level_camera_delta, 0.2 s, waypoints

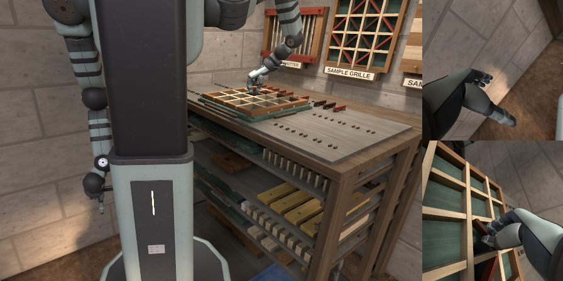R 195 262 1150, -3 100 7, -99 -4 15, 2, tips 12 30 105, 20 45 105, 5 45 106, -8 36 47. L -426 660 859, -4 100 6, 50 8 -86, 81, tips 13 10 103, 18 -89 104, 3 -89 105, -11 -90 102. Base. Camera 1150, 1 40 92, 100 -3 0

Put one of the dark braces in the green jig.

R501501500500500500498t501520492i497490496m500490495r500500500 L500500500500500500500 B500500500
